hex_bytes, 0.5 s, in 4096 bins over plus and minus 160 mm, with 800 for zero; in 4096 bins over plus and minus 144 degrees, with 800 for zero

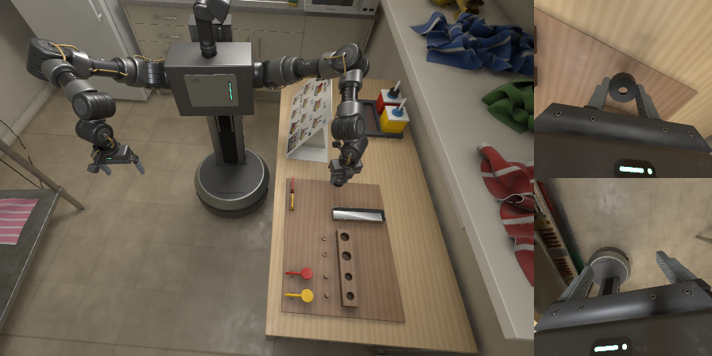R -503 795 542, 0 100 0, -100 0 -4, 110. L 307 875 562, 0 100 -1, 99 0 15, 45. Base. Camera 949, 2 84 55, 100 -2 0

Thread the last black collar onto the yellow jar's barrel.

800800800800800800000B8BC5B5FE800800800AB2800800800
